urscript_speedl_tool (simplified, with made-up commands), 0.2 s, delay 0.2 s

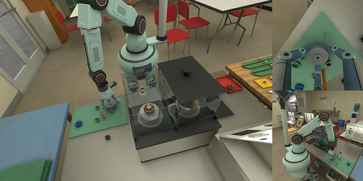R -269 659 553, 0 100 0, 41 0 -91, 54, tips 0 -35 146, 30 18 146, -30 18 146. Base. Camera 1418, -10 70 70, 99 15 0

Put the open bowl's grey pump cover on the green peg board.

speedl(in_tool([0.005, 0.008, -0.149, 0.00, 0.00, 0.00]), a=5)
rq_move(137)
set_thumb([0.000, -0.008, 0.000])
set_index([0.007, 0.002, 0.000])
set_middle([-0.007, 0.002, 0.000])
set_base([0.000, 0.000, 0.00])
